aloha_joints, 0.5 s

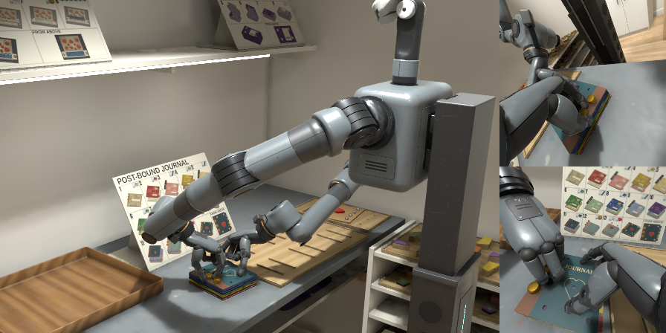R joints 37 12 -88 83 -10 -60 132, 450 181 46, 9 52 -85, 97 -23 -4, 56, tips 19 -3 123, 28 94 125, 6 44 74, -13 41 65. L joints 45 55 -77 58 -58 78 46, 460 265 47, -4 -3 -100, 64 77 -5, 15, tips 21 -32 122, 25 -61 122, 6 -66 122, -13 -41 62. Torso joints 777. Base. Camera -517 1480 806, 55 -79 -27, -82 -58 3
[0.788, 0.964, -1.352, 1.009, -1.006, 1.369, 0.808, 0.15, 0.021, -0.032, 0.122, 0.025, -0.061, 0.122, 0.006, -0.066, 0.122, -0.013, -0.041, 0.062, 0.641, 0.204, -1.540, 1.442, -0.181, -1.049, 2.312, 0.58, 0.019, -0.003, 0.123, 0.028, 0.094, 0.125, 0.006, 0.044, 0.074, -0.013, 0.041, 0.065, 0.777, 0.000, 0.000, 0.000]

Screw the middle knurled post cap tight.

[0.462, 1.276, -1.228, 1.511, -0.773, 0.480, 1.561, 0.24, 0.016, -0.027, 0.123, 0.025, -0.068, 0.124, 0.006, -0.066, 0.124, -0.013, -0.041, 0.067, 0.642, 0.188, -1.545, 1.404, -0.175, -1.035, 2.313, 0.55, 0.016, -0.001, 0.124, 0.027, 0.093, 0.125, 0.006, 0.044, 0.074, -0.013, 0.041, 0.066, 0.778, 0.000, 0.000, 0.000]
